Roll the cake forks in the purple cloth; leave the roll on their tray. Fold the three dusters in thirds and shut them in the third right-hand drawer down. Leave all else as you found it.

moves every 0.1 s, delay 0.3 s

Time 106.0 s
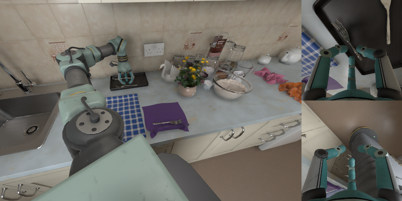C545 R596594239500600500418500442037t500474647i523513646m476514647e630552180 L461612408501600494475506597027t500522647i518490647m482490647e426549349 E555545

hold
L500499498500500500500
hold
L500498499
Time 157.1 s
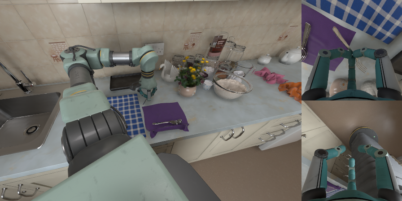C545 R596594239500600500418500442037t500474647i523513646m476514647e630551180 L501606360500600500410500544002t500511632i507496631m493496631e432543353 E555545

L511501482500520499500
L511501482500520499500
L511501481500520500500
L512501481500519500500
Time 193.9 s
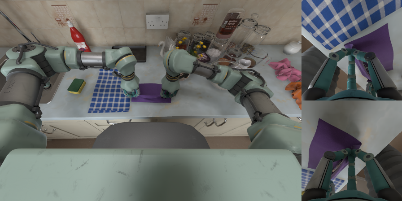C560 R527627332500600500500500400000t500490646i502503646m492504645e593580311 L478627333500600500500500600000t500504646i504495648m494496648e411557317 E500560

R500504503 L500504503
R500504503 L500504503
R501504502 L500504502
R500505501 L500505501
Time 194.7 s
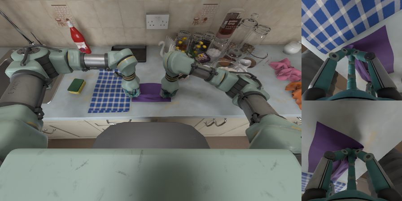C560 R527631334500600500500500400000t500490646i502503646m492504645e592583310 L478631336500600500500500600000t500504646i504495648m494496648e412559317 E500560

R500505500 L500505500
R500505500 L500505501
hold
R500502500 L500502500
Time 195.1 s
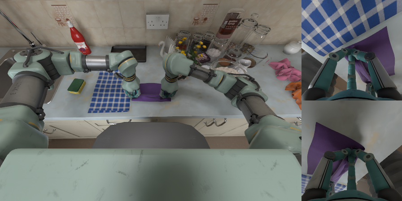C560 R527633335500600500500500400000t500490646i502503646m492504645e591585309 L478633336500600500500500600000t500504646i504495648m494496648e412561317 E500560

hold
hold
hold
hold
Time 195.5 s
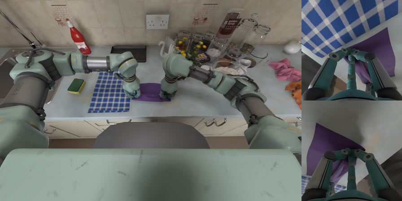C560 R527634335500600500500500400000t500490646i502502646m492504645e591586309 L478634336500600500500500600000t500504646i504495648m494496648e412562317 E500560

R501499498
R502499497 L499499497
R503500495e501505497 L498500495
R503500494 L498500494
R503500493 L498500493
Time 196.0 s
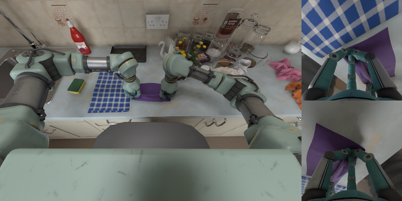C560 R527634335500600500500500400000t500490646i502502646m492504645e591586309 L478634336500600500500500600000t500504646i504495648m494496648e412562317 E500560

R502499493 L499500493
R502500492 L499500492
R501500492 L499500492
R502500493 L499500492
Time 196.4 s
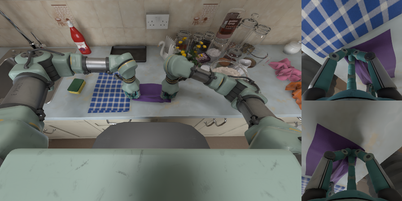C560 R528634333500600500500500400000t500490646i502502646m492504645e593587308 L478634334500600501500499600000t500504646i504495648m494496648e411562316 E500560

R501500495
hold
hold
hold
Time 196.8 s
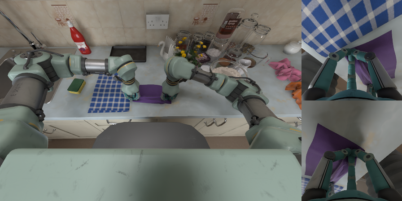C560 R528634331500600500500500400000t500490646i502502646m492504645e594587308 L478635332500600501500499600000t500504646i504495648m494496648e411562316 E500560

Rt500517489i479487481m520489485 Lt500482488i476516479m526515479
Rt500507495i492494491m509495494 Lt500495495i490508490m512507490
Rt500495500i509504499m496503501 Lt500510499i506499497m496498497
Rt500491501i514508501m490506502 Lt500515500i512495499m489494499
Rt500490502i515509502m489507503 Lt500514501i512494501
Rt500494501i510506502m489507503 Lt500508502
Ri504502500m492505502 Lt500502501i504498501
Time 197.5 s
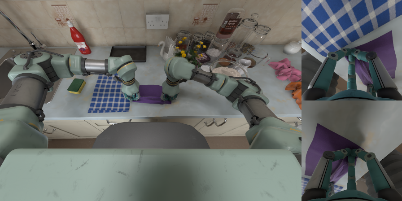C560 R528634331500600500500500400008t500486646i509505645m490505644e594587307 L478635332500600500500500600006t500512645i509495645m491495645e411562316 E500560

L500498499
Ri499499500
hold
hold
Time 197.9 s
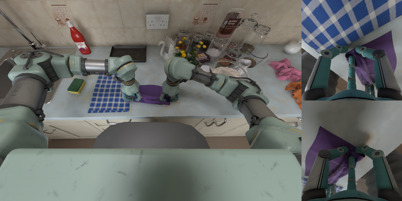C560 R528634331500600500500500400026t500480647i518510646m481511647e594587307 L478635332500600500500500600023t500520647i517490646m483491646e411562316 E500560

Rm500500501
hold
Rm501499500
Rm501499500
Rm502499500
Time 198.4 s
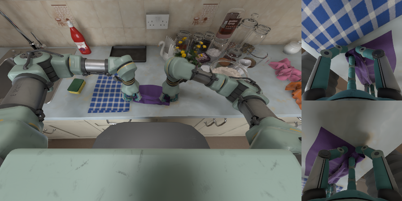C560 R528634331500600500500500400026t500480647i517510647m480512648e594587307 L478635332500600500500500600024t500520647i517490646m483490646e411562316 E500560

Rm502499500
Rm502499499
hold
hold
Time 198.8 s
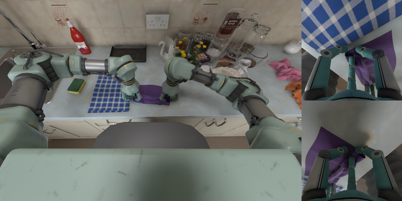C560 R528634331500600500500500400025t500480647i517510647m482511647e594587307 L478635332500600500500500600024t500520647i517490646m483490646e411562316 E500560

R500498499
R500494499 L500497499
R501488499 L500495499
R501481499 L500492499
R502476499500501500500 L500490498
R501479500500505500500 L500489498
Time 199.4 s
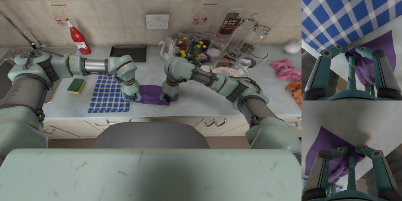C560 R528632331500600500500500400024t500480647i517510647m483510646e594586308 L478634332500600500500500600024t500520647i517490646m483490646e411562316 E500560

R501484501500510500500 L499488498
R500491502500515500500 L499488499
R500494503500518500500 L499488499
R500496503500519500500e498497502 L500489499
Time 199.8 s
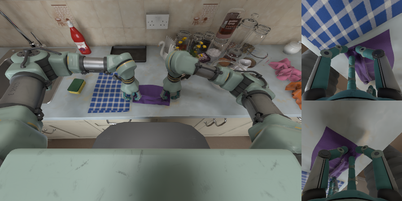C560 R529626331500600500493500400024t500480647i517510647m483510646e595579311 L477631332500600500500500600024t500520647i517490646m483490646e410560316 E500560

R500497504500519500500 L500489499
R500497503500519500500 L501491502500501500500
R500497503500520500500 L501494506500502500500
R500497503500520500500 L502497509500503500500
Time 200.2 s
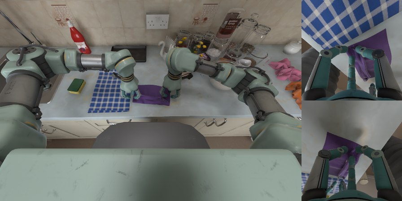C560 R529625333500600500471500404024t500480647i517510647m483510646e595577312 L477627332500600500500500600024t500520647i517490646m483490646e410558316 E500560

R500497503500520500500 L502498509500504500500
R500497504500519500500 L503498509500504500500
R500497503500519500500 L502498509500504500500
R501497503500519500500 L502498509500504500500
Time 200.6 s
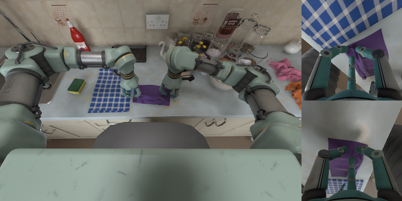C560 R529625334500600500452500413024t500480647i517510647m483510646e595575313 L478626335500600500503500600024t500520647i517490646m483490646e411557317 E500560

R501496503500519500500 L502498509500504500500
R500497503500520500500 L503498509500503500500
R500497504500520500500e498498502 L503498509500503500500
R499498505500520500500 L502498509500503500500
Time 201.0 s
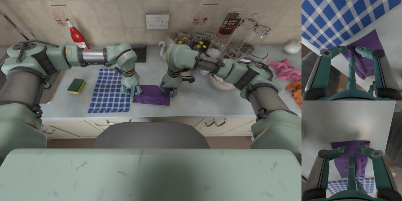C560 R529624336500600500431500428024t500480647i517510647m483510646e595572313 L479626339500600500509500600024t500520647i517490646m483490646e412556318 E500560

R499499507500519500500 L502498509500504500500
R499500507500519500500 L502498509501504500500
R500500508501519500500 L502498509501504500500
R500500507501519500500 L502498508500503500500
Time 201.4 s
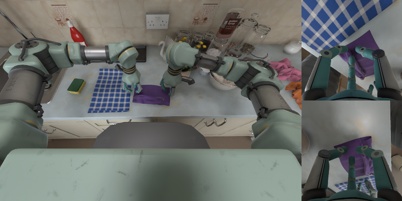C560 R529624338500600500417500444024t500480647i517510647m483510646e595570314 L479626342500600500512500599024t500520647i517490646m483490646e414555318 E500560

R500499508501519500500 L502498508500503500500
R499500507500519500500 L502498508500503500500
R499500508500520500500 L502500509500503500500
R499500507500520500500 L502501508500503500500
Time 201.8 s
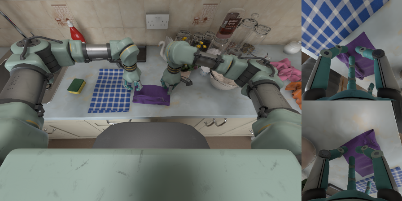C560 R529624341500600500406500465024t500480647i517510647m483510646e594569315 L480625345500600500516500599024t500520647i517490646m483490646e416554319 E500560

R500500508500520500500 L502503508500503500500
R500500507500519500500e495501502 L501504507
R500500507500519500500 L501505507501502500500
R499499507500519500500 L501505507501502500500
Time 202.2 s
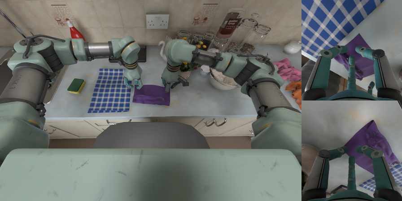C560 R529625344500600500401500488024t500480647i517510647m483510646e593567316 L481626349500600500520500598024t500520647i517490646m483490646e418554320 E500560

R499500508500519500500 L502505507501503500500
R501505510501516500500 L501504507500503500500
R503511512501513500500 L501504506
R504514511500509500500 L501504506500502500500
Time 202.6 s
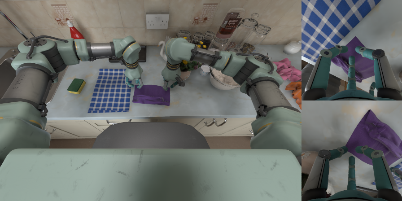C560 R528625347500600499401500514024t500480647i517510647m483510646e592567317 L481628352500600500523500597024t500520647i517490646m483490646e419555320 E500560

R503511509500506500500 L502503504
R502506505 L501501502
hold
hold
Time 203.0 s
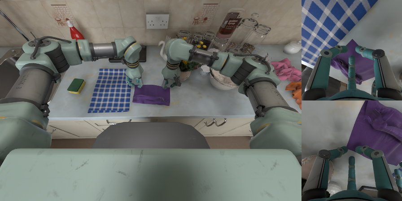C560 R529630351500600500403500525024t500480647i517510647m483510646e590569316 L482630354500600500525500597024t500520647i517490646m483490646e421556321 E500560

hold
R500499498500501500500
hold
R499500497 L500500499
R498502495 L499503499
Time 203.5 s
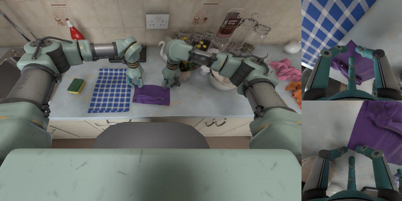C560 R530630352500600500403500525024t500480647i517510647m483510646e590569316 L482630354500600500525500597024t500520647i517490646m483490646e421556321 E500560

R497505493 L499506499
R497506493 L499507498
R498507494 L499507498
R499508497 L500507498
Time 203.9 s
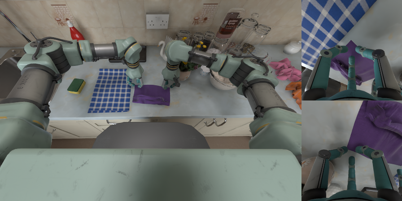C560 R529631351500600500403500526024t500480647i517510647m483510646e590570316 L481631354500600500525500597024t500520647i517490646m483490646e421557321 E500560

R500507498 L500506499
R500504499
hold
hold
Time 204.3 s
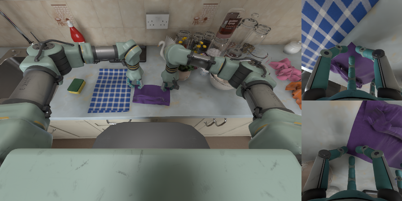C560 R529634350500600500403500526024t500480647i517510647m483510646e590572316 L481634354500600500525500597024t500520647i517490646m483490646e422558321 E500560

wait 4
R499498499
hold
hold
hold
R500499499
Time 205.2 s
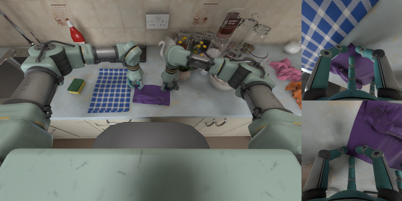C560 R528635350500600500403500526024t500480647i517510647m483510646e590572316 L481635354500600500525500597024t500520647i517490646m483490646e422559321 E500560

R500500499 L500500498
R500501499 L500501498
R500502498 L500503498
R500502498 L499503499
R500503498 L499503499
Ri501501500
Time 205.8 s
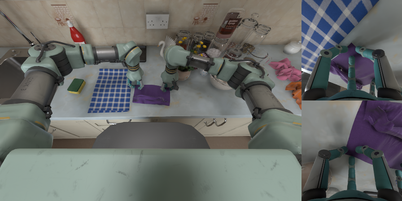C560 R528635350500600500403500526023t500480647i517510647m483510646e590573315 L481635354500600500525500597024t500520647i517490646m483490646e422559320 E500560

R500502499
Rm499500501 L500502499
Ri501501501 Lt500501500
Lm500499501
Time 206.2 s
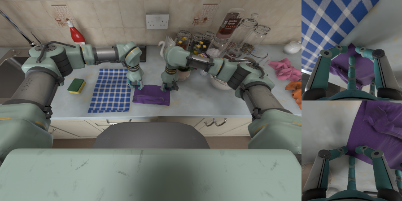C560 R528635350500600500403500526023t500480646i517510646m483510646e590573316 L481635355500600501525499597023t500519647i517490646m483490646e422559321 E500560

hold
Rt500501500m498501501 Li501499501
Ri502501501 L499502499
Lm499499501
Li501499501
Rt500504500i498499501m502499501 Lt500496500i498501501m503502501
Rt500505500i497498500m503498500 Lt500495500i496502500m504502500
Rt500505500i496498500m504498500 L499502499t500495500m504503500
Rt500505500i496498500m504498500 Lt500495500i496502500m504503500
R501501499t500505500 Lt500495500i497502500m504502500
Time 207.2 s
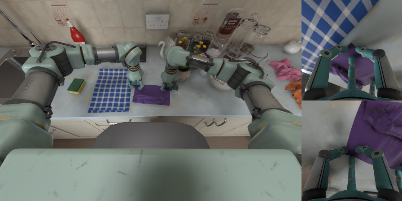C560 R528635350500600500403500526018t500484647i515508646m485509646e590573316 L481635355500600500525500597018t500517647i515491646m486492647e422559321 E500560

Rt500505500i497498500m503498500 Lt500495500i497502500m504502500
Rt500505500i496497500m503498500 L499501499t500495500i496502500m505502500
R501502499t500505500m503497500 Lt500495500i497502500m505502500
Rt500505500i496497500m503497500 L498502499t500495500i496502500m505502500
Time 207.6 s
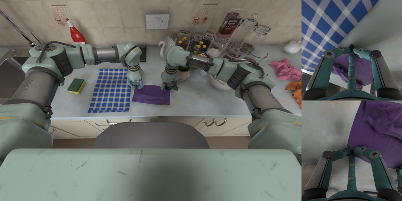C560 R528635350500600500403500526009t500489647i512508646m489507646e590573316 L482635355500600500525500597008t500511647i511494646m489494647e422559321 E500560

Rt500505500i498498500m504497500 Lt500495500i496502500m501500499
Rt500506500i501499500m504497500 Lt500494499i496503500
R501502499t500503499i499498499m502498499 L498502500t500498499i495503500
Rt500510494i488492493m512492492 Li495503499
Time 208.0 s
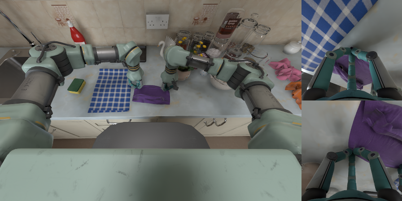C560 R528635350500600500403500526003t500493647i509507647m491506647e590573316 L482635355500600500526500597003t500507648i508495647m490495648e422559321 E500560

R500502499t500518488i478487486m522486484 L499502499i495504499
R500501498t500523485i474485480m528482478 Lt500493497i494504496m506503497
R500501498m524484480 Lt500485492i485510489m516509490
Lt500478486i477515480m525514482
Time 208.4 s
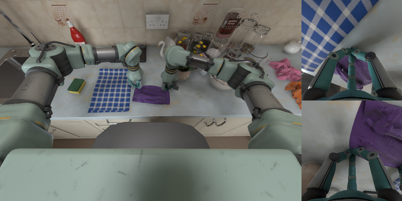C560 R529635350500600500403500526000t500496647i506505645m494505646e590573316 L481635355500600500525500597001t500507648i505496647m489494647e422559321 E500560

L500501498t500477485i475516478m527516480
hold
L499501498
R500502498 L499502498
